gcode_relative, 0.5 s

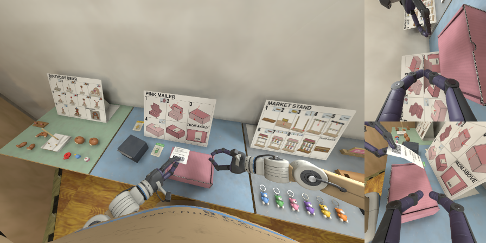R 331 -133 153, 40 72 -56, 89 -45 6, 11, tips 0 -12 146, 0 15 146. L 295 29 183, 73 -64 -25, -28 5 -96, 0, tips 0 4 146, 0 -8 147. Base. Camera 90 1 692, 64 2 -76, 3 -100 0

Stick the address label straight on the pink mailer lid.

T1 G91 G1 X13.4 Y25.5 Z-9.4 A0.2 B0.1 C0.9 S0.0
T1 M100 (thumb) 0.0 5.0 0.0
T1 M100 (index) 0.0 -5.7 0.1
T2 G91 G1 X0.6 Y-49.2 Z-28.6 A1.1 B4.2 C0.8 S0.0
